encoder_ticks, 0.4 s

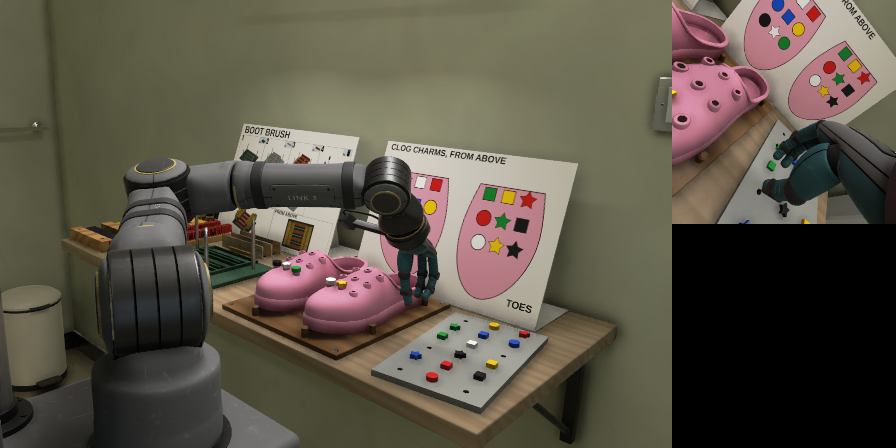R joints -65 79 -99 118 107 73 -61, 509 -2 83, -1 0 -100, 100 4 -1, 24, tips 13 21 105, 20 58 106, 5 58 105. Torso joints 531. Base. Camera -238 -530 420, 71 67 -24, 69 -72 3
1312,2943,919,3394,3267,2882,1355,24,13,21,105,20,58,106,5,58,105,531,0,0,2048

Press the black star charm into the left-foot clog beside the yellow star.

1540,2945,1041,3310,3376,2941,1097,24,13,21,105,20,57,106,5,58,105,530,0,0,2048
